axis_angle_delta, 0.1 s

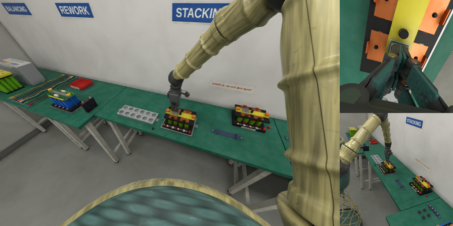R 705 74 117, 0 0 -100, -98 18 0, 0. Camera 132 13 643, 70 12 -70, 17 -99 0

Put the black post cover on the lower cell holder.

position: -1.0 1.0 1.5; rotation: 0.00 0.00 1.00 4.5
